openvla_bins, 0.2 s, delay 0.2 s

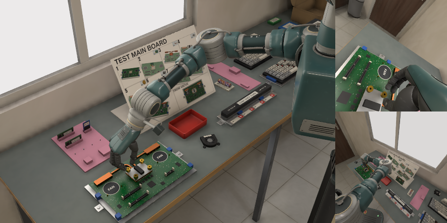R -131 169 1275, 8 75 65, -84 40 -37, 17, tips 15 31 124, 24 63 125, 6 63 125, -10 40 66, -22 39 60. Base. Camera 1802, 0 -78 -63

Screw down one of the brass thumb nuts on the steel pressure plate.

128 133 130 128 83 91 44 128 128 128 128 128 128 128 128 128 128 128 128 128 128 128 128 128 128
